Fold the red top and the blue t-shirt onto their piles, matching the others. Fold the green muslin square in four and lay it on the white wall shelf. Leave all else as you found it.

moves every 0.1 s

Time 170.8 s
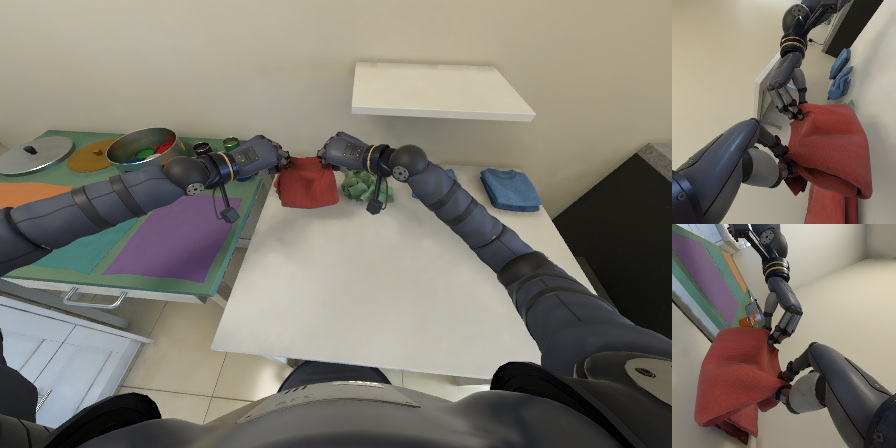C554 R496595369465572560415449511000t516537625i521551626m509552626r487547622l472549609e593602295 L467595366526571565419552475001t517462625i521446626m509447627r487453621l472451609e376564276

R494499506500501500500 L496499507
R492499507500502500500e494500504 L495498510500501500500e504459511
R492499507500502500500e489501505 L493499509500502500500e508445513
R493498507500502500500 L490498509e510451511
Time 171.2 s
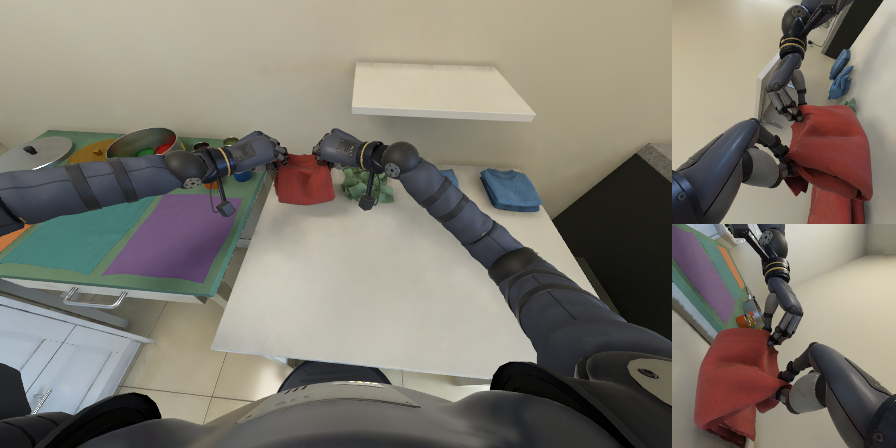C554 R492595372466572561415449513000t516537625i521551626m509552626r487547622l472549609e589602297 L464595370528571565418553477001t517462625i521446626m509447627r487453621l472451609e378549280

R492498507500502500500 L490499509500501500500
R489498511500503500500 L489499513499502500500
R486499514500503500500 L486499518499503500500
R487499516500504500500 L487499520500504501500e516483513
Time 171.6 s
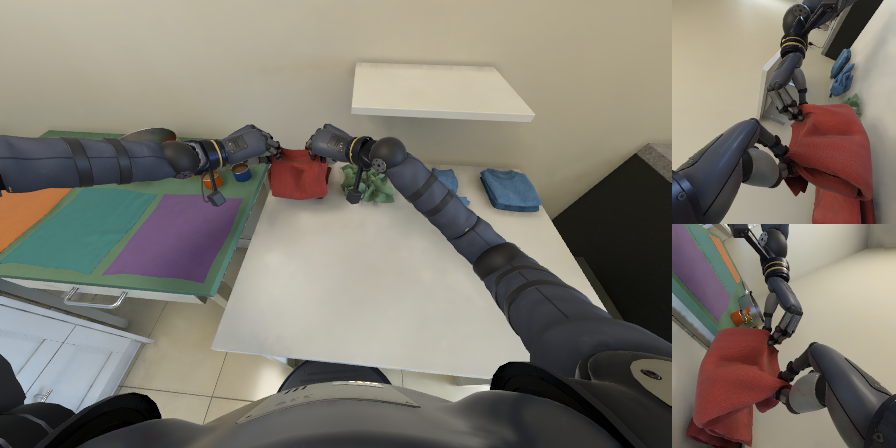C554 R488595377469572562415449517000t516537625i521551626m509552626r487547622l472549609e583602300 L459595376530571563417553480001t517462625i521446626m509447627r487453621l472451609e384535285

R488499516501504500500 L489499519500504501500e513494512
R490499515501504500500 L490499518500504500500e511499511
R492499514500504500500 L492499517500504500500e510503511
R496499513500504500500 L494500516500503500500e509505510
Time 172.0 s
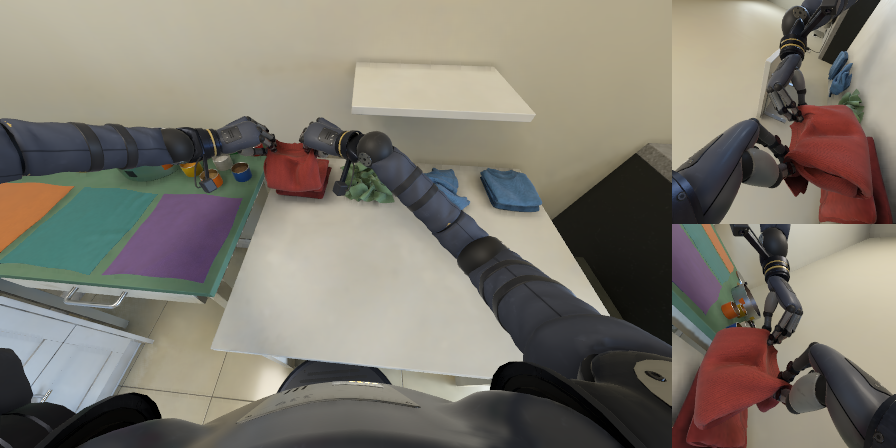C554 R484594384473572564417449522000t516537625i521551626m509552626r487547622l472549609e575602303 L455594384534571561416552485001t517462625i521446626m509447627r487453621l472451609e389534290

R498500513500504500500 L497500516500503500500e509507510
R500505512499503500500 L499502515500502500500e509509511
R501511511498501500500 L500506514499502500500e510511512
R501515511498500500500 L501512513498501500500e508516510
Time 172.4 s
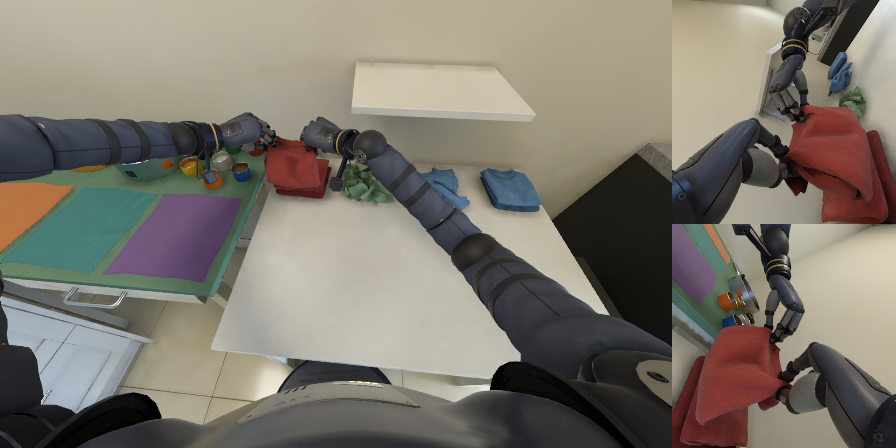C554 R484598389475573563417450525000t515537625i521551626m509552626r487547622l472549609e572601304 L455596391536572559416552488001t517462625i521446626m509447627r487453621l472451609e393537294

R501517512498500501500 L501518512498500501500e508520511
R501516513497500501500 L501519513497499501500e509519510
R502514513496500500500 L501515514496500500500e513518513
R502512514496500500500 L501514515496500500500e515516512
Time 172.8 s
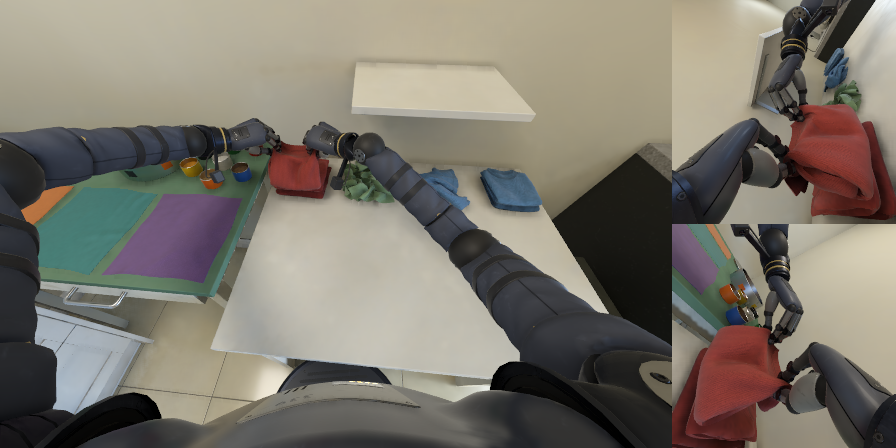C554 R484604394475576560418451528000t515537625i521551626m509552626r487547622l472549609e571600305 L455604396536575555415551485001t517462625i521446626m509447627r487453621l472451609e398545299

R502513514496500500500 L502514516496500501500e518517513
R502511514497500501500 L502513516497500501500e518518512
R502510513497500501500 L501512515497500500500e518517511
R501506511497500500500 L501507512497499500500
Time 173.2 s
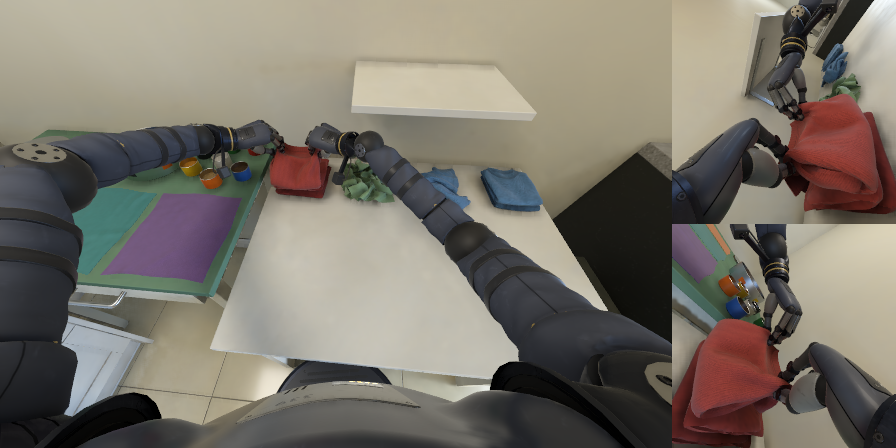C554 R485608399474578556418451530000t515537625i521551626m509552626r487547622l472549609e568597308 L456608402535578552415550483001t517462625i521446626m509447627r487453621l472451609e406552304

R500505507 L501505507
R501502504 L500502504499500500500e506507502
L500501501e502507502
hold
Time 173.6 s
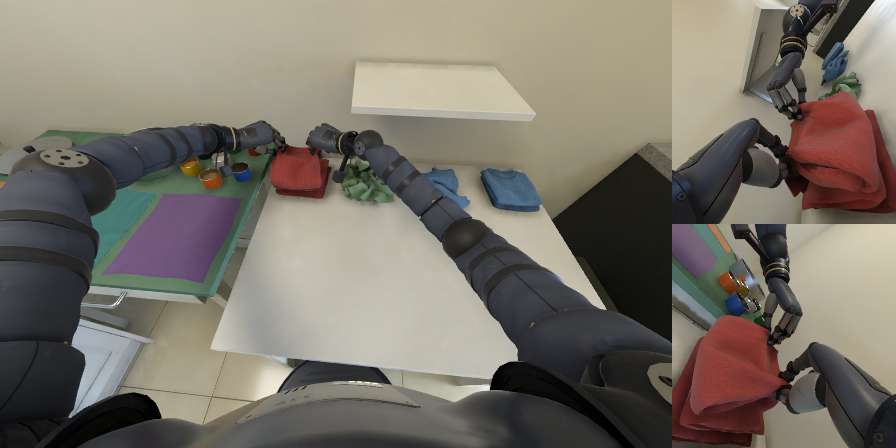C554 R485610402474579555418452531000t515537625i521551626m509552626r487547622l472549609e567596309 L456610404535579550415549481001t517462625i521446626m509447627r487453621l472451609e409555306

hold
hold
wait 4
R501506503498501501500 L501505503499498500500
R501511507497502501500 L502511507498496499500
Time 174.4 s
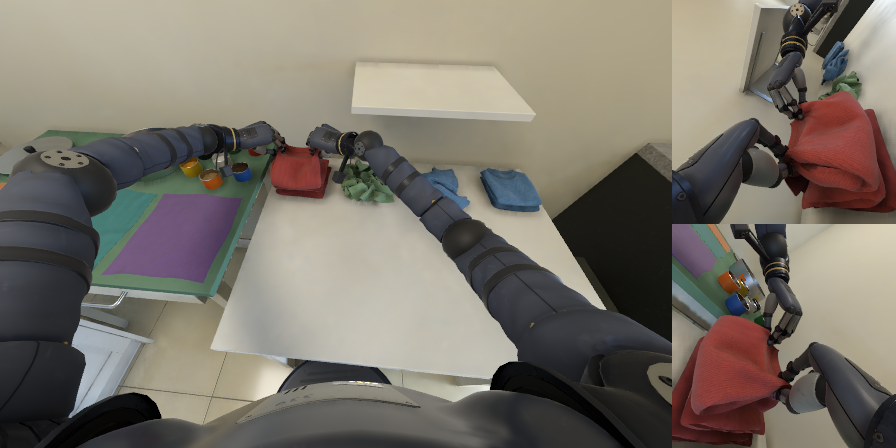C554 R485611402474580554418452532000t515537625i521551626m509552626r487547622l472549609e567596309 L456611405534579550415549480001t517462625i521446626m509447627r487453621l472451609e409556306

R502515510497502501500 L502516509498495498500
R503517511497502501500 L502518510497494498500
R503518511496503501500 L502518511497493498500
R502517510496503501500 L503517511498494498500
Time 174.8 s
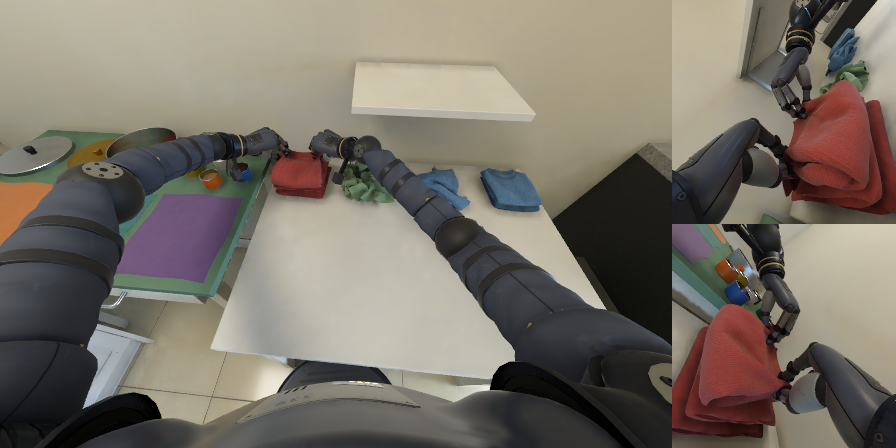C554 R486618406474582551420452537000t515537625i521551626m509552626r487547622l472549609e563596310 L457618409533581549419551471001t517462625i521446626m509447627r487453621l472451609e415563308

R503515509497502501500 L502516509498494498500
R502513508497502501500 L502514508498495498500
R502508505 L501508505499497499500
R501504502
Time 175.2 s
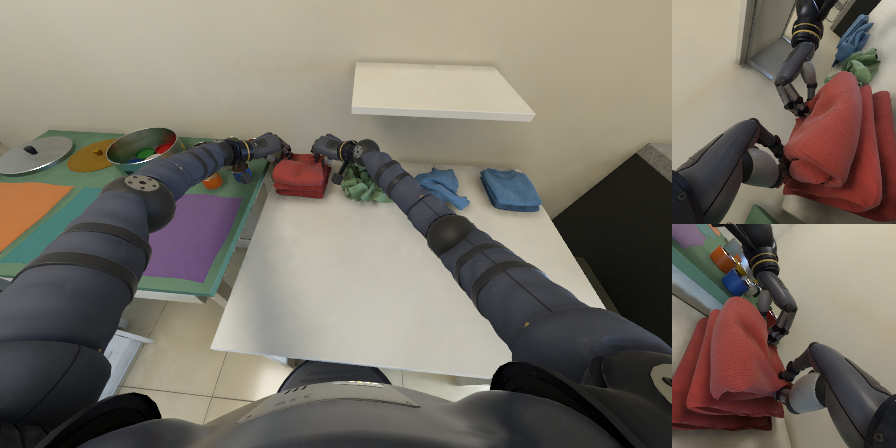C554 R487623410474584548422453541000t515537625i521551626m509552626r487547622l472549609e559595310 L458623412532581549422552465001t516462625i521446626m509447627r487453621l472451609e422569309

hold
hold
hold
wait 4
R501500501t504534484i498482492m496489494r500502500l500502500 L499502500t503466483i499518492m496512494r500497501l499498500
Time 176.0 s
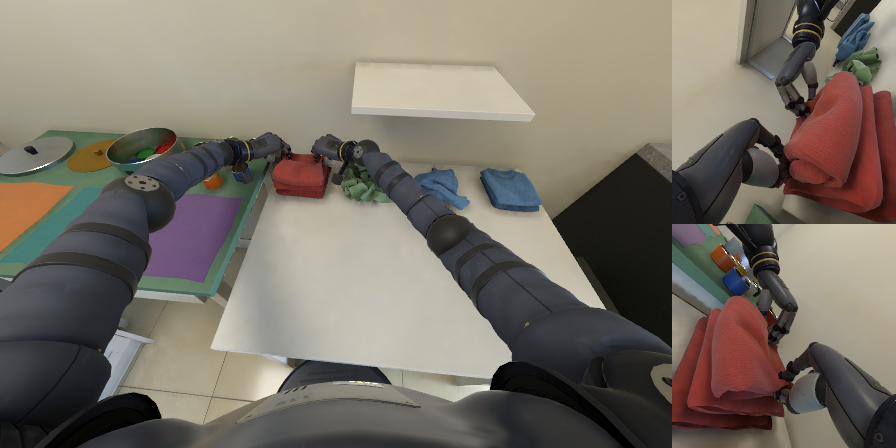C554 R487624410475584548422453541000t515537625i521551626m509552626r487547622l472549609e559595311 L457623413532581550422552464001t516462625i521446626m509447627r487453621l472451609e422569310

R503499500t501514494i499499499m495502498r500508500l498511501 L498501500t501486494i500504497m496501497r500492501l497490501
R503499500t500491499i500514500m497515499r499519501l499523501 L497500500t499510499i500486500m497487499r499481502l499480501
R503499500t500484500i500518500m498520500r500520500l500519500 L497499500t499517500i500484500m499483499r500481500l500479500
R503498499t501479501i500519499m499517499r501514500 L497498500t499520500i500483499m499483499r501487499l502485499
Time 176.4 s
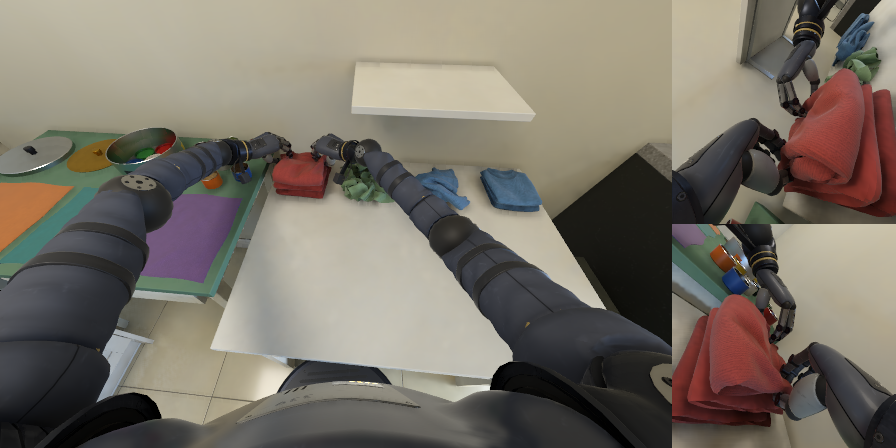C554 R488623409475584548422453541024t515528624i521566626m504568626r487566622l471570610e560595310 L456623412531581549422552464024t515472624i521433626m505434626r487435622l471431610e421569309

R502497499t500488500i500513498m499508499r501509499l502507499 L497497499t500512500i500488498r501492499
R502498499t500495500i500504499m500501499 L497497499t500506500i500497499m499496499r500494500l501497499
R502498499 L497497500t500503500i500501500
R503498499t500501501i500498501l500501500 L498498500t500500501r500498500
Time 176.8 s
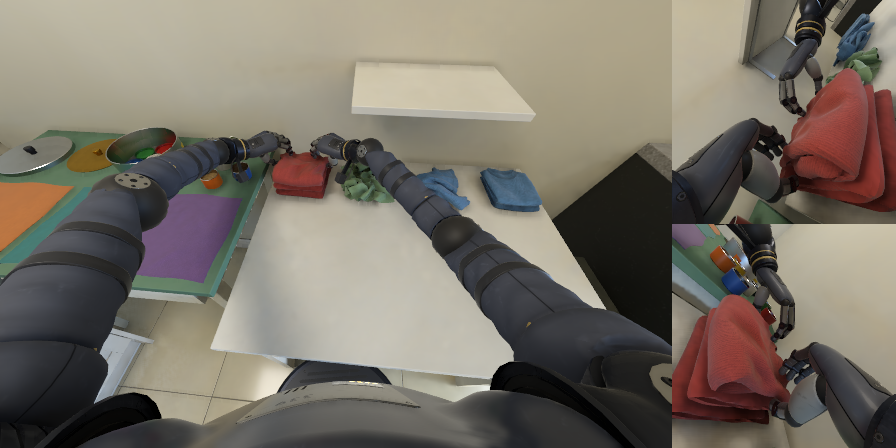C554 R489622409475584548422453541038t515520624i521573625m504572625r488572621l473575609e562595310 L455622412531581549422552464038t515480624i521427625m504428625r487428622l472426609e420568309

R503498499 L498497499t500499500
R502498498 L498497498t500498500i500501500
R502498498t500501500 L497497499
hold
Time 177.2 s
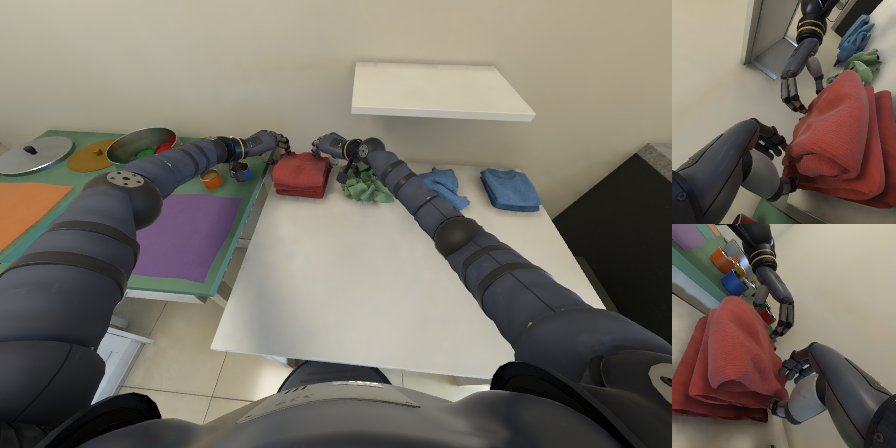C554 R490622408475584548422453541036t515521625i521572626m504572625r488572621l472575609e563596310 L454621412531581550422552464036t515479624i521428625m504428625r487428622l472426609e418567309

R501499500
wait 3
R501500500 L499500500
R503500500 L497500500
R505499499 L495499499
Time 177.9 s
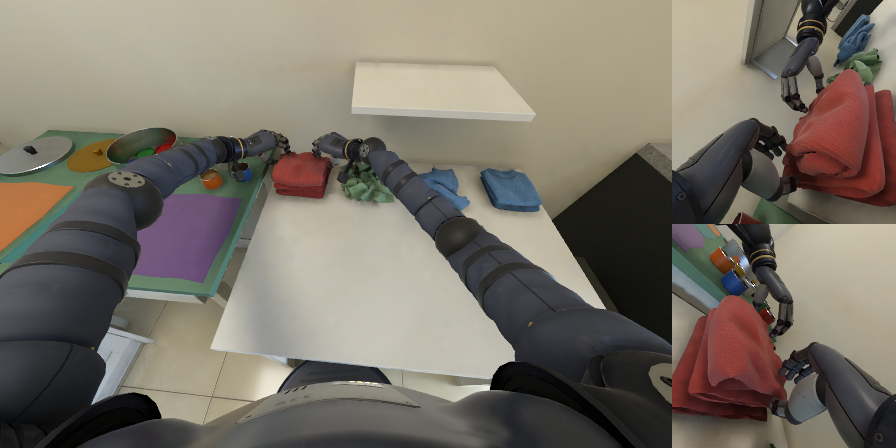C554 R491621408475584548422453541035t515522625i521572626m504572625r488572621l472575609e563596310 L454621412531581549422552464036t515479624i521428625m504428625r487428622l472426609e418567309

R506499498 L493499499
R506498497 L492498499
R507497496 L493498498
R508497496 L493497497
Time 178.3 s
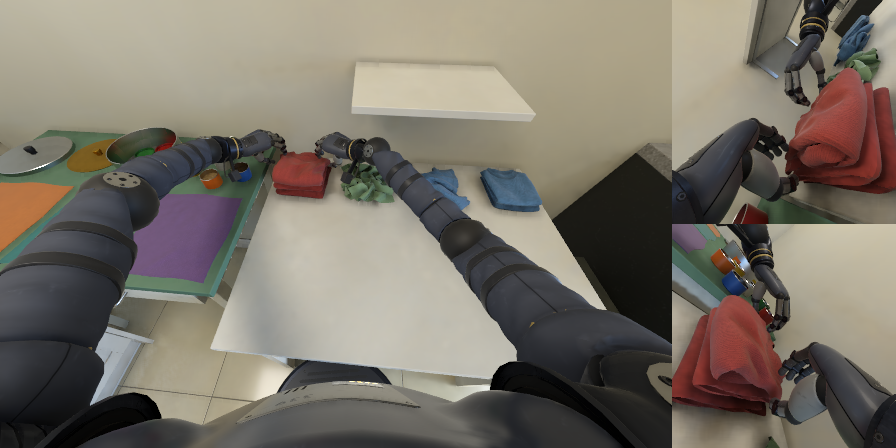C554 R494621407475584548422453541035t515522625i521572626m504572625r488572621l472575609e566596309 L451620411531581549422552464036t515479624i521428625m504428625r487428622l472426609e417566308

R507497495 L492496497
R507496495 L492495496
R507496494 L492495495
R507496493 L492495494
